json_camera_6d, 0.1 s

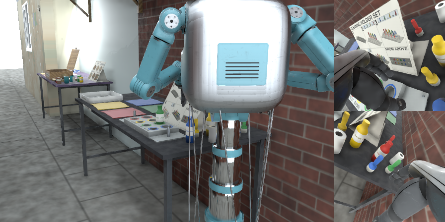R 491 13 1545, 0 98 22, -20 -22 96, 96, tips 15 -12 123, 21 106 124, 4 106 125. L 91 -45 1676, 0 97 23, -11 23 -97, 52, tips 15 -13 125, 21 -80 125, 5 -80 125. Base. Camera 532, 0 -98 -22
{"right": {"position": [0.491, 0.013, 1.545], "rotation": [-0.979, 0.049, -0.198, -0.204, -0.215, 0.955], "gripper": 0.096, "thumb": [0.015, -0.012, 0.123], "index": [0.021, 0.106, 0.124], "middle": [0.004, 0.106, 0.125]}, "left": {"position": [0.091, -0.045, 1.676], "rotation": [0.994, 0.023, -0.106, -0.109, 0.229, -0.967], "gripper": 0.052, "thumb": [0.015, -0.013, 0.125], "index": [0.021, -0.080, 0.125], "middle": [0.005, -0.080, 0.125]}, "base": [0.000, 0.000, 0.000]}

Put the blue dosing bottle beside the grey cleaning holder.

{"right": {"position": [0.491, 0.013, 1.545], "rotation": [-0.979, 0.049, -0.198, -0.204, -0.215, 0.955], "gripper": 0.096, "thumb": [0.015, -0.012, 0.123], "index": [0.021, 0.106, 0.124], "middle": [0.004, 0.106, 0.125]}, "left": {"position": [0.112, -0.035, 1.647], "rotation": [0.987, 0.034, -0.157, -0.161, 0.218, -0.963], "gripper": 0.052, "thumb": [0.015, -0.013, 0.125], "index": [0.021, -0.080, 0.125], "middle": [0.005, -0.080, 0.126]}, "base": [0.000, 0.000, 0.000]}
